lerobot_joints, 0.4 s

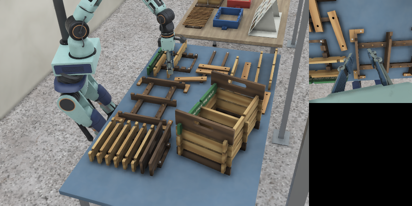R joints -24 36 -45 108 34 47 -31, 505 -98 939, 5 -3 -100, -13 -99 3, 48. Torso joints 372. Base. Camera 508 -1698 1944, -5 79 -61, 100 1 -7
{"j1.pos": -23.9, "j2.pos": 36.5, "j3.pos": -45.0, "j4.pos": 107.6, "j5.pos": 33.6, "j6.pos": 46.5, "j7.pos": -30.8, "grip.pos": 35, "t1.pos": 372.3, "forward.pos": 0.0, "left.pos": 0.0, "turn_left.pos": 0.0}

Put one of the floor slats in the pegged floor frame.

{"j1.pos": -24.5, "j2.pos": 48.4, "j3.pos": -41.7, "j4.pos": 94.6, "j5.pos": 39.4, "j6.pos": 47.2, "j7.pos": -23.4, "grip.pos": 35, "t1.pos": 373.4, "forward.pos": 0.0, "left.pos": 0.0, "turn_left.pos": 0.0}
